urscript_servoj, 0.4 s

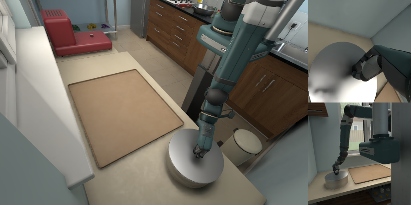R joints -40 59 108 -25 1, 466 356 106, 0 1 -100, 78 63 1, 16, tips 15 24 124, 15 66 126, 7 45 63. Torso joints 827. Base. Camera 815 434 626, -46 -53 -71, -83 54 14
servoj([-0.6910, 1.0366, 1.8869, -0.4358, 0.0096])
rq_move(212)
set_thumb([0.015, 0.024, 0.124])
set_index([0.015, 0.066, 0.126])
set_middle([0.007, 0.045, 0.063])
set_torso([0.827])
set_base([0.000, 0.000, 0.0000])

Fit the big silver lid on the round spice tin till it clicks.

servoj([-0.6900, 0.8841, 2.0031, -0.3999, 0.0085])
rq_move(96)
set_thumb([0.015, -0.009, 0.124])
set_index([0.015, 0.102, 0.125])
set_middle([0.007, 0.044, 0.069])
set_base([0.000, 0.000, -0.0004])
